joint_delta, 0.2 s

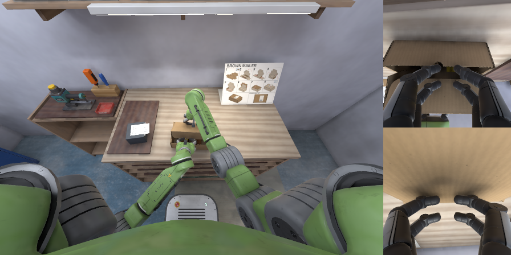R joints -22 7 54 43 36 -118 -26, 573 -15 104, 17 -1 -99, 6 100 0, 23, tips 18 -20 130, 18 20 130, -18 20 131, -18 -20 131. L joints -42 -41 44 102 -4 -83 -26, 432 28 101, 71 -4 -71, 6 100 0, 24, tips 19 20 147, 18 -20 147, -18 -19 147, -18 20 147. Torso joints 735. Base. Head 0 57. Camera 96 2 774, 55 0 -84, 0 -100 0

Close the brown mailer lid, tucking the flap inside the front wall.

R493460502539472532489504t501498502i500502501m500500500r500500500 L495500487492486521507500t500500500i500500500m500497501r500500500 B500500500 E500500
